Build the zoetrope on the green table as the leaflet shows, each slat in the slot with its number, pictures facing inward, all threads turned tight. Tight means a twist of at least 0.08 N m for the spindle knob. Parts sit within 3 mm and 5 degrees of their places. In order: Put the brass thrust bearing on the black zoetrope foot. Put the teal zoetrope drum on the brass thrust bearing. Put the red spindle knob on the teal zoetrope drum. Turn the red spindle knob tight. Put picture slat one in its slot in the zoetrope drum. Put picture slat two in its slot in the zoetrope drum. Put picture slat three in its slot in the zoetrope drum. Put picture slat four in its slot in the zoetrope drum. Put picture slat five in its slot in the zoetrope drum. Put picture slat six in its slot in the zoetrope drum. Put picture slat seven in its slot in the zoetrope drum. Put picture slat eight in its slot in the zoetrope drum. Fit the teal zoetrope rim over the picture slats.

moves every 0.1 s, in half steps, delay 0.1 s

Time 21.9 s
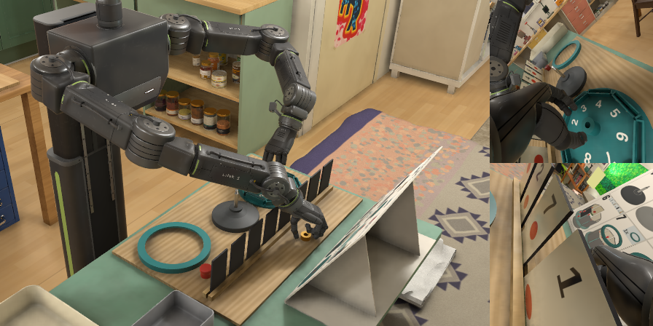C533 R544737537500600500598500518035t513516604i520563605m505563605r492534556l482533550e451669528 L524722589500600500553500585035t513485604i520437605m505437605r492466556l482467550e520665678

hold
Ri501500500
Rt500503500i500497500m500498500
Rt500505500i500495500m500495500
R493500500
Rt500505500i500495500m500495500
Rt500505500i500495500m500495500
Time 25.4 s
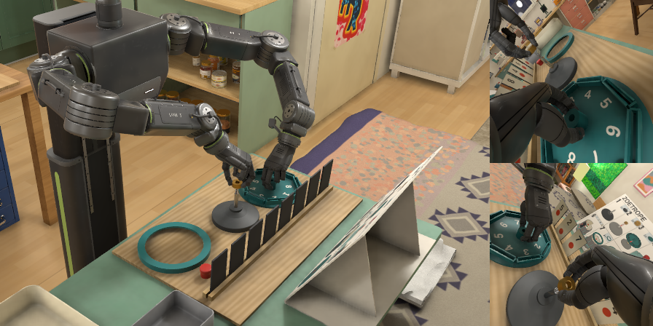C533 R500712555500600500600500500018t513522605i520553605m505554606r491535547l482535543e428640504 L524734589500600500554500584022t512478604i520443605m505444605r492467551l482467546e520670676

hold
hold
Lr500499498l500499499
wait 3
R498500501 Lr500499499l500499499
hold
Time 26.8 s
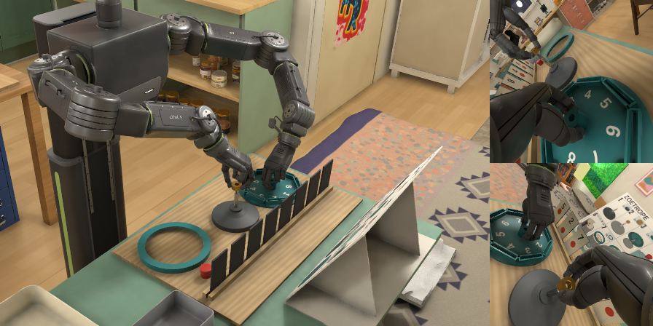C533 R500713555500600500600500500018t513522605i520553605m505554606r491535547l482535543e428640504 L524734589500600500554500584022t512478604i520443606m505444605r491464547l482465543e520670676

R497510500
R497512500
R497512500t500516495m500491496r500501499
R497512500
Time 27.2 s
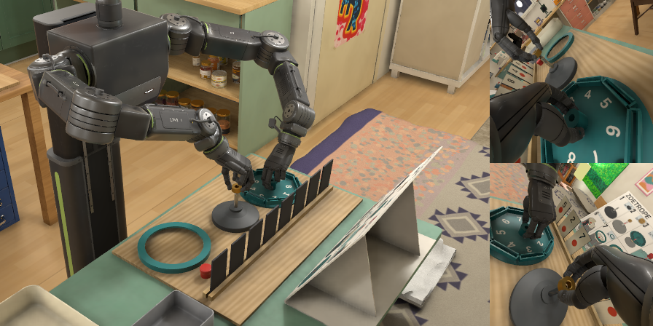C533 R500715555500600500600500500018t513522605i520553605m505554606r491535547l482535543e428642504 L524734589500600500554500584022t512478604i520443606m505444605r491464547l482465543e520670676

R497512500
R497512500
R498512501
R498508501
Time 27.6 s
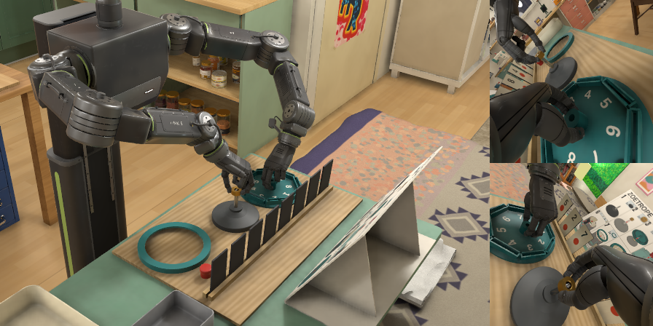C533 R500717555500600500600500500018t512522605i520552605m505553605r491536547l482535543e429643504 L524734589500600500554500584022t512478604i520443606m505444605r491464547l482465543e520670676

hold
hold
hold
R497514500
R497528500t502517495
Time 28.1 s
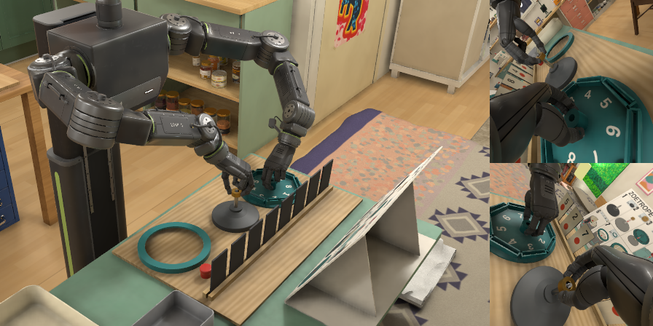C533 R500718555500600500600500500018t511522605i519552605m505553605r491536547l482535543e429645504 L524734589500600500554500584022t512478604i520443606m505444605r491464547l482465543e520670676

R497540500e511524505
R497544500
R496538501 L498500501
R497530500t502513497i499494498m500493497
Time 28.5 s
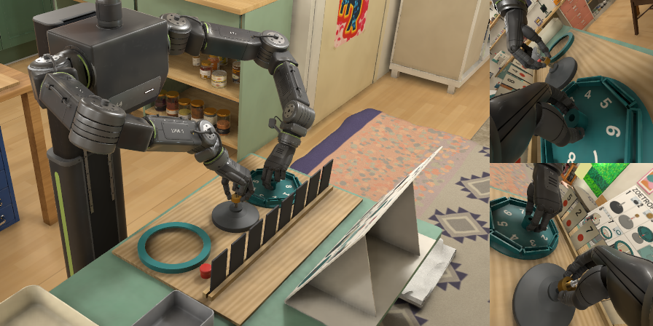C533 R500724555500600500600500500018t512522605i520552605m505553605r491536547l482535543e430649504 L524734589500600500554500584022t512478604i520443606m505444605r491464547l482465543e520670676

R498518501t500504499i500498499m500498499
Rt500499500i500501500m500501500
Ri500501500m500501500
R498496501t500498500i500502500m500502500 L498496501
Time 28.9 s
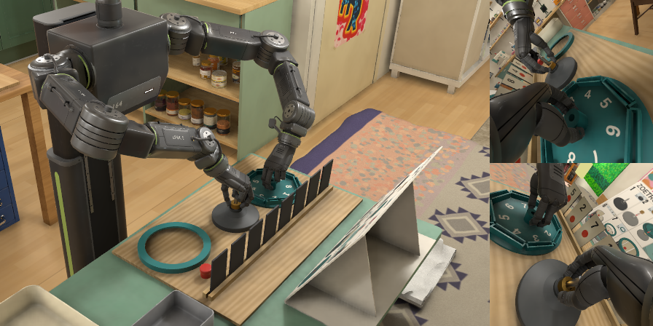C533 R500727555500600500600500500021t512520605i520553605m505555605r491536547l482535543e430651504 L524734589500600500554500584021t512477604i520443606m505444605r491464547l482465543e520670676

R497480500t500498500i500502500m500502500 L496482498500496500500
R497456500t500495500i500507500m500507500r500499501l500500501 L494464495500490500500
R497416500t500493500i500510500m500509500r500498503l501498502 L483434480499470498500
R494388495500504500500t501495500r500499505l500498504e479420498 L471410466500448497500
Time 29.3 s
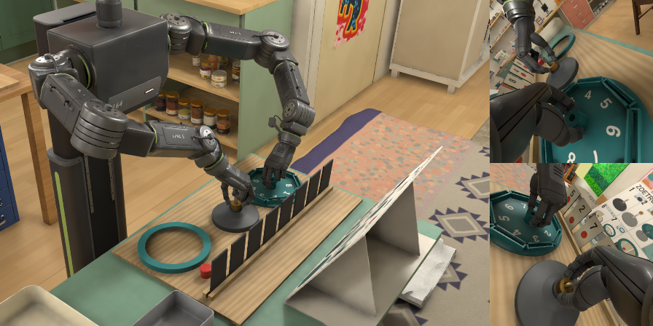C533 R500724555500600500600500500029t512517605i520558605m505559606r491535547l482535543e429647504 L524732589500600500551500586022t512478604i520443606m505444605r491464547l482465543e520668677

R486392466500526500500l500499503e468426493 L461388452499428498500
R476420431500554500500t501500500r500500502l500500502e458448485 L454382442500416500500t501488497m499506498
R468454398500580500500r500500502l500500501e453476479 L447396432498410501500t502486496i500507498m499507497
R463478374498596501500l500500501e459494480 L442424421498408501500
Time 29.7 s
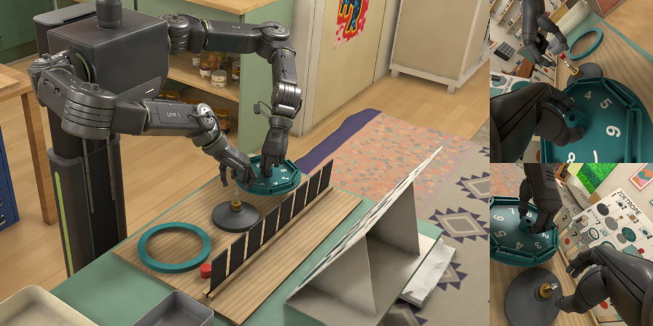C533 R499710551500600500599500490039t513513605i520565605m505565606r492534552l482533547e425638503 L520718583501600501523499597021t512477604i520443606m505444605r491464547l482465543e521662678

R461492364498604501500r500500502l500500501e463498482 L436456413497408500500t502485496i499509498m500508497
R458498361498608501500r500500502l500500501e475484493 L434480407497410500500t501485496m500507498
R458500361497610500500l501500501e484464502 L433496405496412501500
R458498361497610500500r500500502l501500501e496450512 L434502407496416501500e503498337
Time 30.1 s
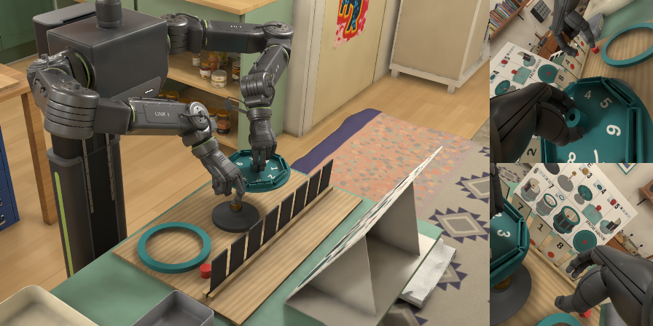C533 R493707529500600501576501435039t513513605i520565605m505565606r492534554l482533548e418636500 L510709569500600502469498595020t513477604i520443606m504446605r491464547l482465543e525660660

R459498362497608500500l500500501e505442521 L441504419496428498500e494480348
R460496369498602501500l500500501e511450522 L452504438498444497500e489468373
R467496394498584501500l500500501e511468516 L471502462499464498500e489474418
R476496424498562501500e512480514
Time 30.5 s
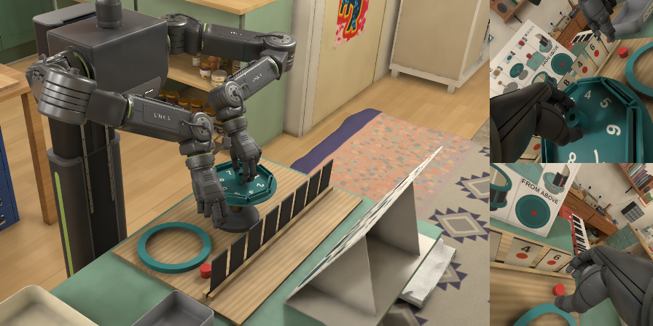C533 R487707508500600501530501405039t513513605i520565605m505565606r492534556l482533549e418628502 L501710556500600500436500577020t513477604i520443606m504446605r491464547l482465543e524657639

R486498456496536501500e514492510
R493498480496518501500e510494508
hold
L497498502
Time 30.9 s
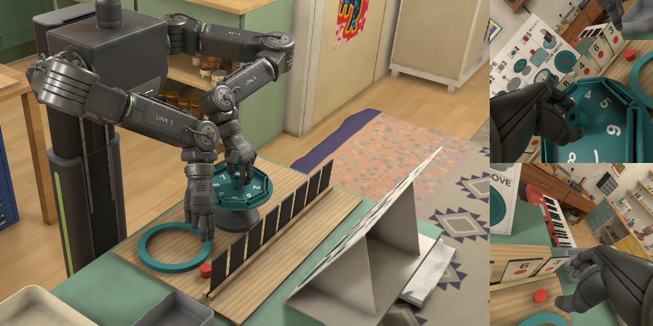C533 R485707500500600500509500400039t513513605i520565605m505565606r492534556l482533550e419626503 L500710555500600500432500573020t513477604i520443606m504446605r491464547l482465543e523656637

hold
hold
hold
L498502504497500500500e502498506
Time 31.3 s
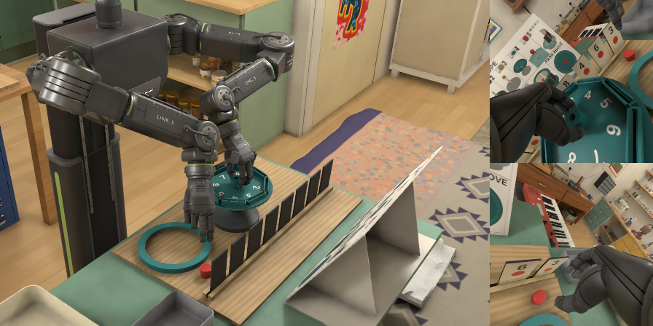C533 R485707500500600499509499400039t513513605i520565605m505565606r492534556l482533550e419626503 L500710555500600500432500573020t513477604i520443606m504446605r491464547l482465543e523656637

L499504506493500500500e502496510
L500508507e502488506
L501510504e501486504
L500510503t500485496m501506498e499484496
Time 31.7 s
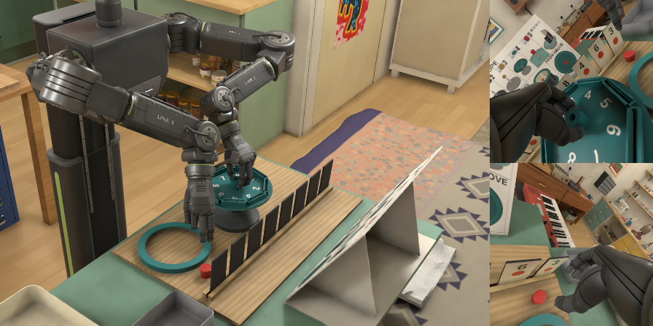C533 R485707500500600499509499400039t513513605i520565605m505565606r492534556l482533550e419626503 L500711555500600497432502573020t513477604i520443606m504446605r491464547l482465543e523656638

L500508503e499484496
L498512501e498486494
L500510503e498486494
L498510501e500486493
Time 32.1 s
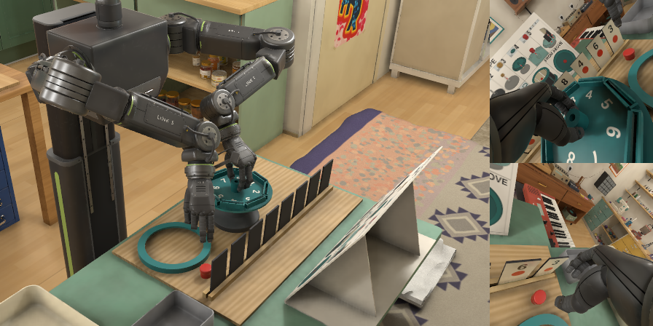C533 R485707500500600499509499400039t513513605i520565605m505565606r492534556l482533550e419626503 L500713555500600497432502573020t512477604i520443606m505445605r491464547l482465543e523653637

L500510503e497486492
L498510501e498486494
Re500506500 L498510501e497486492
L498506501e498490494
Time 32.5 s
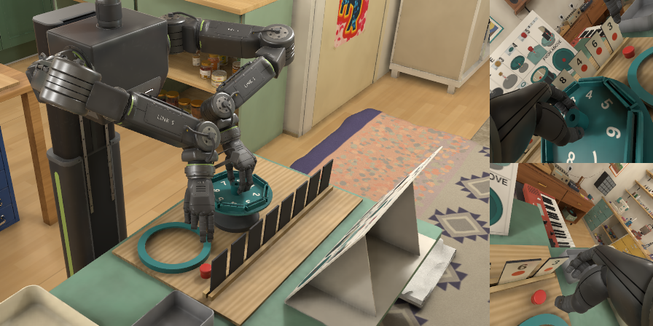C533 R485707500500600499509499400039t513513605i520565605m505565606r492534556l482533550e419626503 L500715555500600497432502573020t512477605i520443606m505445605r491464547l482465543e523651636

Le498490494
hold
hold
hold
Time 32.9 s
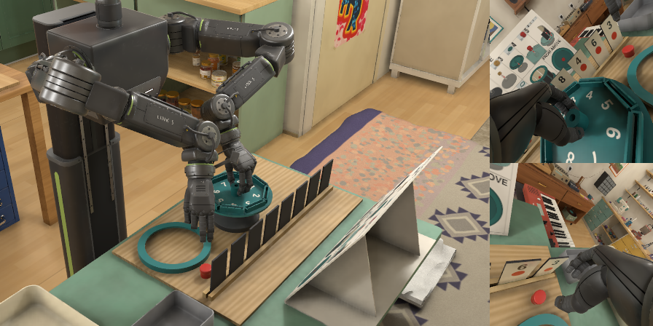C533 R485707500500600499509499400039t513513605i520565605m505565606r492534556l482533550e419626503 L500716555500600497432502573020t512477605i520443606m505445605r491464547l482465543e523649635

hold
hold
R498516501 L497512502
R498538501 L497526502t503485495
R498574501 L498534501
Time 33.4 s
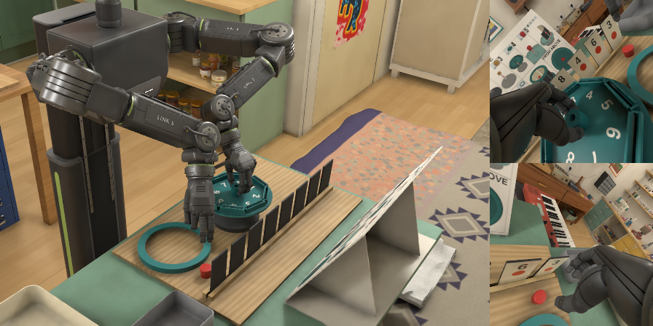C533 R485709500500600499509499400039t513513605i520565605m505565606r492534556l482533550e420627503 L500718555500600497432502573020t512477604i520443606m505445605r491464547l482465543e523651635

R500598503502500499500e534556500 L498532501t502489497i499507498m500505498
R500612503 L498520501t500496499i500502499m500502499
R500608503 L498510501500502500500t499500500i500499500m500499500
R497588502500500500500 Lt499501500m500498500
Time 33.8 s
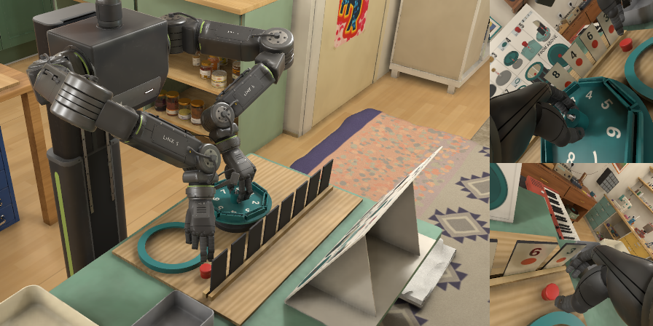C533 R485725500500600500509500400039t513513605i520565605m505565606r492534556l482533550e425636503 L500722555500600497432502573022t512478604i521442606m505445605r491464547l482465543e523654635

R497564502t500503500i500498500m500497500 L498496501500500500500t500502500i500498500m500498500
R497538502t500506500i500495500m500495500 L500478503t500502500i500497500m500498500
Rm500495500 L501454504t500505500i500495500m500494500r500501501l500500501
Rt500505500i500496500m500494500 L514420512t501507500i499494500m500492500l500500502e505448528
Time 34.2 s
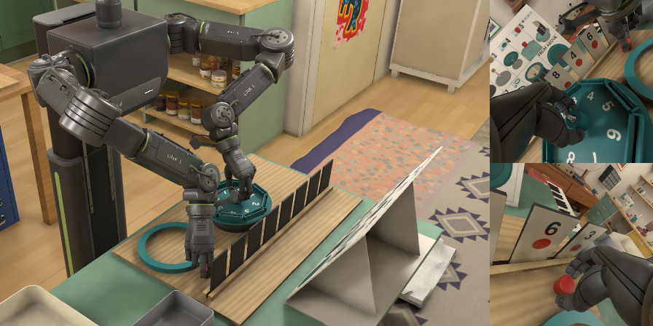C533 R485734500500600500509500400030t513518605i520561605m505561606r492534556l482533550e427642503 L500720555500600497432502574028t512481605i521439606m505441606r491464547l482465543e523652635

Rt500505500i500496500m500494500 L533398526r500501505l500501503e507432551
Rt500505500i500496500m500494500 L569404549500502500500r500501504l501502505e509436589
Rt500500499i500496500m500500499 L602424572503502500500l500501503
Rt500502499i500499500m500498499 L626444590503504500500r500502503l500500502
